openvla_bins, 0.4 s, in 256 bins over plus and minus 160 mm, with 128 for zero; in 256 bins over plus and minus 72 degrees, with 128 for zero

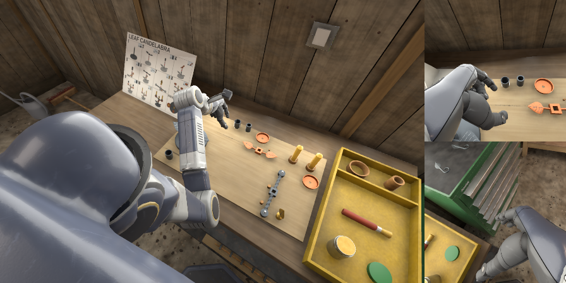R 475 419 286, -2 -9 100, 88 47 6, 96, tips 15 -12 123, 21 106 124, 4 106 125, -13 107 122, -28 104 102. L 54 -81 765, 44 62 65, -15 77 -62, 27, tips 15 -18 124, 16 -76 125, 6 -44 74, -10 -40 66, -21 -39 60. Base. Head 41 51. Camera 690, 0 -62 -78

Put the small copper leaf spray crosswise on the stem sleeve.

128 128 128 128 128 128 255 128 128 128 128 128 128 128 128 128 128 128 128 128 128 128 190 167 141 128 146 148 72 128 128 128 128 128 128 128 128 128 128 128 128 128 128 128 128 128 128 128 128
